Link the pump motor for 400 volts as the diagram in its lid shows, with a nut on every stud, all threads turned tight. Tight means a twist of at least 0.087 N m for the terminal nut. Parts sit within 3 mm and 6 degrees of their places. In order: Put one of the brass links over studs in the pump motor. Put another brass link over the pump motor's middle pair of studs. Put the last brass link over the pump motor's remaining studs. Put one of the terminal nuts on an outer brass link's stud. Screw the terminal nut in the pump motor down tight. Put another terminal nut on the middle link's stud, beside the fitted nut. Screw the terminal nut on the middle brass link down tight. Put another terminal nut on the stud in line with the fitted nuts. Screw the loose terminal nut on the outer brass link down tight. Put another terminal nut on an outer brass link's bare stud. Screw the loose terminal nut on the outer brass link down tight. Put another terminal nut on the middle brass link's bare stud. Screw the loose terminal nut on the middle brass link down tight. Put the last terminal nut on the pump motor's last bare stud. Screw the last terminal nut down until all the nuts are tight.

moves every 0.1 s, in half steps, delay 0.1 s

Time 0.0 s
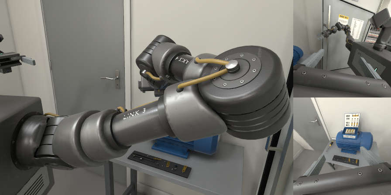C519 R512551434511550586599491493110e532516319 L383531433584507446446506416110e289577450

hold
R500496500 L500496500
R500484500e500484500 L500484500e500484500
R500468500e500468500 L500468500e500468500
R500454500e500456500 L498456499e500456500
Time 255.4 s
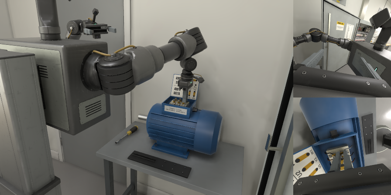C519 R555596523500600500454500411010e544510465 L448502503553507415415506448110e370548559

hold
R500500500
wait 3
R500500500500500500510
R500500500500500500505
hold
hold
R500500500
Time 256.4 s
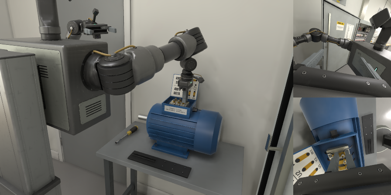C519 R555596523500600500454500411020e544510464 L448502503553507415415506448110e370548559

hold
hold
hold
R498502501
R491504504
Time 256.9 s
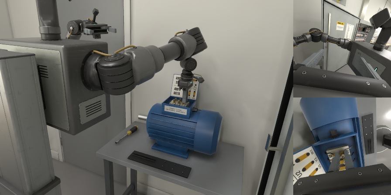C519 R555596523500600500454500411015e544510465 L448502503553507415415506448110e370548559

R488504505500484500500
R491502502500440500500
R498500499500404500500
R500500500500388500500
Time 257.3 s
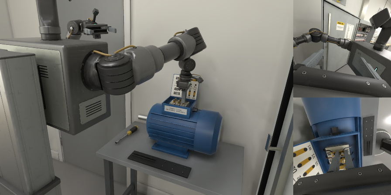C519 R553597524500600500480500402015e543509465 L448502503553507415415506448110e370548559

R500498500500384500500e496490501
R500498500500386500500e500500500
R500500500500386500500e503502497
R500502500500386500500e503504497
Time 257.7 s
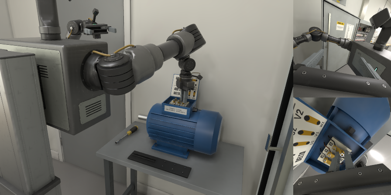C519 R553597524500600500559500419015e542508466 L448502503553507415415506448110e370548559

R500500500500386500500e500502500
R500500500500386500500
R499498502500386500500e498496499
R500498500500386500500e503502497
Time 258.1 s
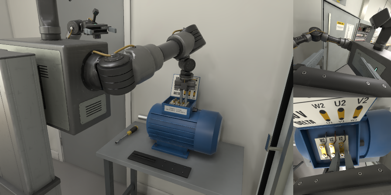C519 R553597524500600500599500489015e542507466 L448502503553507415415506448110e370548559

R501500498500402500493
R501500498500442500500
R500500500500478500500
hold
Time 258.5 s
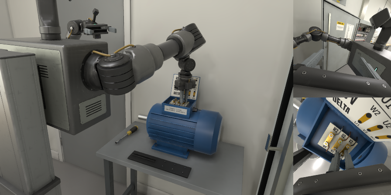C519 R553597524500600500589500545010e542507466 L448502503553507415415506448110e370548559

hold
R498500499500500500497
hold
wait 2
R498500499500516500500
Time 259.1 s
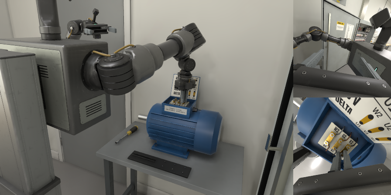C519 R553597524501600500589500545009e542507466 L448502503553507415415506448110e370548559

R498502499500536500500
R498502499499568502500
R498502499499596502500
R498502499500610500500
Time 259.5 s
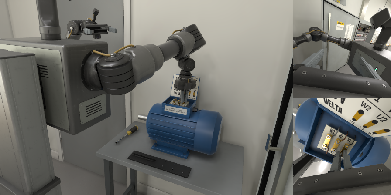C519 R553597524500600500599500512009e543510466 L448502503553507415415506448110e370548559

R498502499500614500500
R498502499500614500500e505512497
R498502499500612500500e500500500
R498502499500612500500e498494501
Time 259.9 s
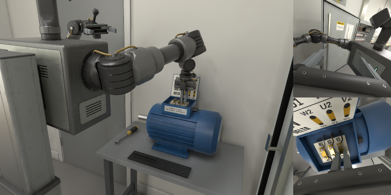C519 R553597524500600500577500436009e544512465 L448502503553507415415506448110e370548559

R498502499500614500500
R498502499500614500500e499504502
R498502499500612500500e501498498
R498502499500612500500
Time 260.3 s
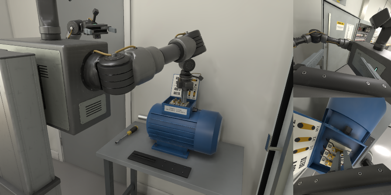C519 R553597524500600500505500400009e544512465 L448502503553507415415506448110e370548559

R498502499499612502500e499504502
R498502499499612502500e498496501
R498502499500612500500
R498502499500612500500e499502502
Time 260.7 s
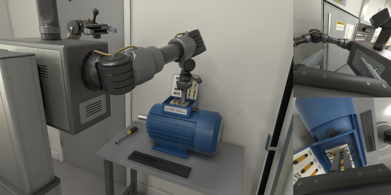C519 R553597524500600500432500427009e544512465 L448502503553507415415506448110e370548559

R498502499500612500500e498496501
R498502499500612500500e500500500
R498502499499612502500e502506499
R498500499499612502500e500500500
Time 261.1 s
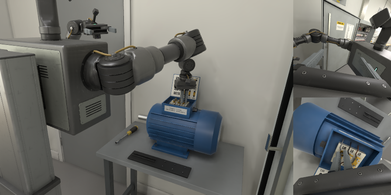C519 R553597524501600500400501500009e544512465 L448502503553507415415506448110e370548559

R498500499500612500500
R500500500500612500500e503504497
R500500500500606500506
R500500500500568500500
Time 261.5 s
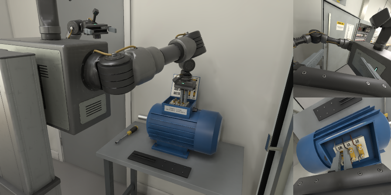C519 R553597524500600500431500572009e544513466 L448502503553507415415506448110e370548559

R500498500500522500500
R498498499500460500500e499484496
R498498499500412500500
R500498500500388500500
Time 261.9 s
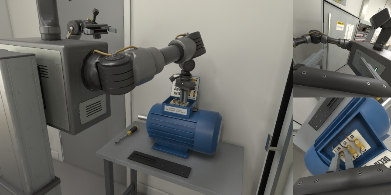C519 R553597524500600500431500573015e543511465 L448502503553507415415506448110e370548559

R500500500500384500500
R500500500500384500500
R500500500500386500500
R500498500500384500500e498494499
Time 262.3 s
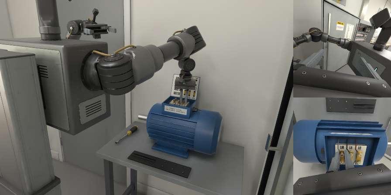C519 R553597524500600500400500497015e542508466 L448502503553507415415506448110e370548559

R500498500500386500500e502504499
R500500500500384500500
R500500500500386500500e500500500
R500500500500384500500
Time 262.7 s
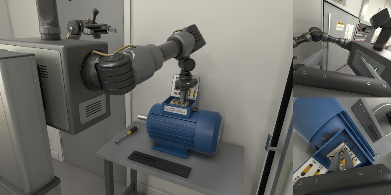C519 R553597524500600500435500424015e542508466 L448502503553507415415506448110e370548559

R501500498500386500500e502502499
R500498500500384500500
R500500500500384500500e500500500
R500500500500384500500e500502500
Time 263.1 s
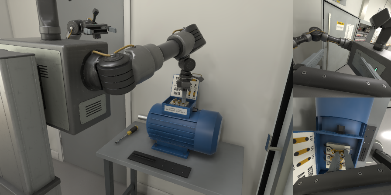C519 R553597524500600500513500401015e542507466 L448502503553507415415506448110e370548559

R501500498500384500500e502506501
R500500500500384500500
R500500500500384500500e500500500
R498500499500386500500e502504499
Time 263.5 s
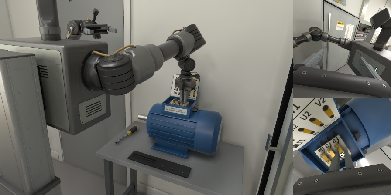C519 R553597524500600500588500453015e542507466 L448502503553507415415506448110e370548559

R501500498500394500493
R500500500500430500500e501500498
R500498500500470500500
R498500499500492500500
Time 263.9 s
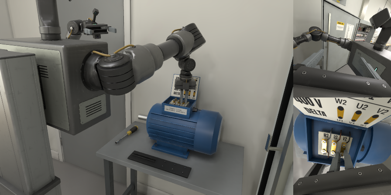C519 R553597524500600500600500502010e542508466 L448502503553507415415506448110e370548559

hold
R498500499500500500497
hold
hold
hold
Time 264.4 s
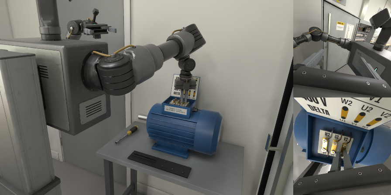C519 R553597524501600500600500504009e542507466 L448502503553507415415506448110e370548559

R498500499500546500500
R498500499500594500500
R498500499502616501500
R500500500502616501500
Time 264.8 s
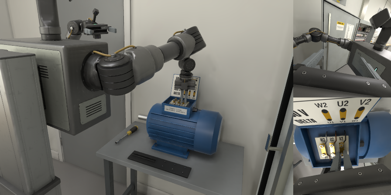C519 R553597524501600500588500453009e543511465 L448502503553507415415506448110e370548559

R500500500500616500500e502510501
R500500500500616500500e497498503
R498500499500614500500e498494501
R498500499500616500500
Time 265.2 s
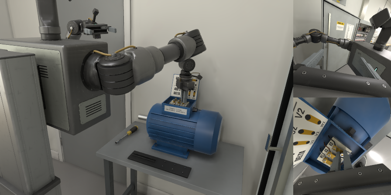C519 R553597524501600500525500403009e543512465 L447502503553507415415506448110e370548559

R498500499499618502500e500500500
R498500499500616500500e501498498
R500500500500616500500e500500500
R500500500500616500500e500500500
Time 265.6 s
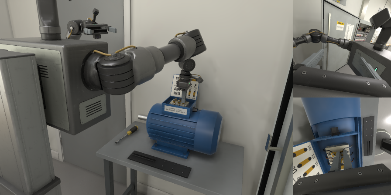C519 R553597524500600500443500418009e544512465 L448502503553507415415506448110e370548559

R500500500500614500500e501498498
R498498499500614500500e500500500
R498498499500616500500e500500500
R498498499500616500500e500500500
